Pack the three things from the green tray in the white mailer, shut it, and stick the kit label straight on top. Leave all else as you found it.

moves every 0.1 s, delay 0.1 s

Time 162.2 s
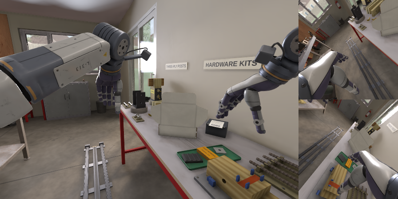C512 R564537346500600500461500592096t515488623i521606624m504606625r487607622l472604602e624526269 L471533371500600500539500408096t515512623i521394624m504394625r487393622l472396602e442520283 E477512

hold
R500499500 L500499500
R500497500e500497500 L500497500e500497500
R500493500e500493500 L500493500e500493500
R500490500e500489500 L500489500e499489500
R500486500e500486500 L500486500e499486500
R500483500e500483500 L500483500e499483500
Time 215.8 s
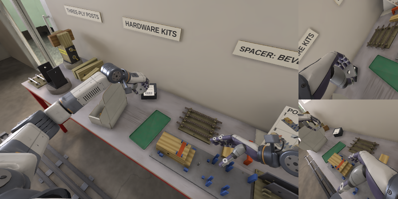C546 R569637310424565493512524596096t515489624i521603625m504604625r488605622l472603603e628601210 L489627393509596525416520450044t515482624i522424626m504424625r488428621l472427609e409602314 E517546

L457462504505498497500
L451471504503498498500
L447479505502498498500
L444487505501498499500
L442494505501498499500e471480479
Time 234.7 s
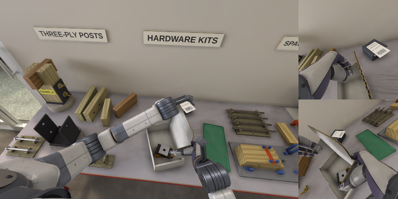C546 R536654322435561545573533560087t514495625i521598625m504598625r488593622l472594607e571640208 L525646365524597509532501405000t516459624i522446625m504447625r488452621l472450609e447624306 E517546

R501502504504493491500t501501500m500499500r500505500l500504498 L483508498503504486500
R495503502505494488500t501502500 L479511497504505482500
R489503500504496487500t502503501i500497501r500498500l500498501 L480512497504504482500
R488503499503497489500t502508501i500494501m500498500 L483512497503502484500i498516493
R491503499502497491500t502510502i500492501m500497500 L487512497503501487500
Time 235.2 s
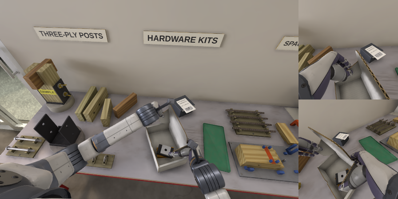C546 R534656323442569544571516568087t514495624i520598625m504597625r488594622l472596607e572640209 L518649364548587512527499404000t517459624i522446625m504448625r488453621l472450609e431628298 E517546

R493503500501497492500t502512502i501492501 L489512497502501488500
R493503500500497492500t501511501i501491501m500496500 L490512497502501489500
R492503500500496491500t500507501i501492501 L491513497502500489500e481501483
R491504500501496491500t499504500i501494501m500497500r500499500l500499500 L491514497502500489500
R492504500501496492500t499501499m500499500l500498501 L492514498502500488500
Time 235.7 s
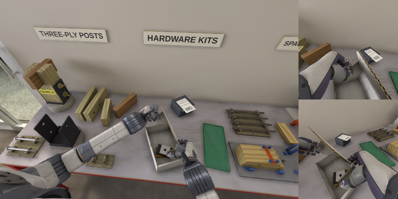C546 R531658322452577542570504572075t514503626i520592626m504594625r488592622l472593608e569640209 L513653363565575515526498403000t517459624i524447625m504448625r488453621l472450609e419629288 E517546

R492505500501496491500t500501500i500499500l500499500 L491514498502500487500
R490507499500495487500t501500500i500501500m500501500l500501500e499501507 L490518497503500484500
R489509499499494485500r500501500e502501510 L489521497503500482500t499484494i496510496m500505498r500501500
R489510499499494485500i500501500e508500514 L489522497503500482500t500497499i499502499m500501499r500501500
R492509500499495488500e511499515 L492518498503500485500t500502500i501498500m500498500r500498500l500498500
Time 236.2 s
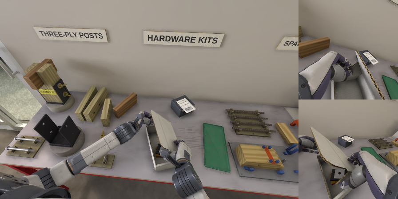C546 R527661322466585540563489577077t513502625i520593626m504594625r488591622l472593608e568641212 L508660363582555518524496403000t517460624i523446625m504447625r488452621l472450609e412630277 E517546

R496505500499497493500 L496511498t500504500i502496500m500496500r500495500l500496500
R501503500499496497500t502497499i501500500m500501500r500503500l500503499 L498505499t499508500i501493500m500492500r499488500l500491500
R504502499500491498500t502497499i502500500 L496499499500500499500i499493500m500491500r500492500l500489500
R507503499501486498500t502498499l500503499 L490497498t498505500i497494500m500492500r500490500l500492500
R508503499502483497500t502500500 L485495496r500494501l500493500
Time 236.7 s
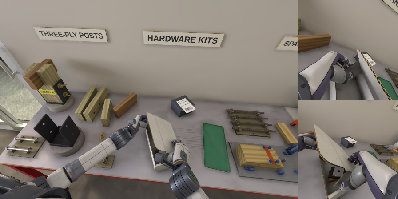C546 R526663321471588537552483584082t515498624i521595625m504594625r488594622l472595607e574640216 L506663362587545519524495403015t516467624i524438626m504437625r487443621l472440609e412632271 E517546

R508502500502482496500 L482494496t499504500i497497500m500495500r500492501l500493500
R506502499501485497500t500501500i500498500 L484494496499500500500m500497500
R505501500501488497500 L486494496498500500500i499499500m500499500
R504501500501490497500t499501500e524489508 L488494496497500500500m500502500
R505500500501490497500i499498500e524489509 L489493496497499500500t500501500
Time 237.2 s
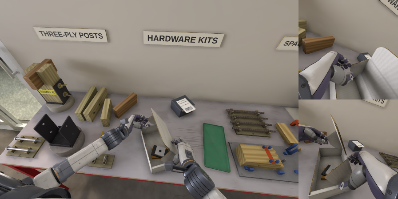C546 R529664321467589531528478593081t516499624i522595625m504595625r488595622l472596607e590635217 L498660360587546519524494403024t515471624i521434626m504432625r488434622l472432609e404628269 E517546

R505501500500489497500 L490492495496499499500
R505500500501489497500i499498501 L491491494494499499500
R505500501501489497500 L492490494494499499500
R504501500501489497500 L492490494494499499500
R505500501501489497500i500499500 L493490493493499499500
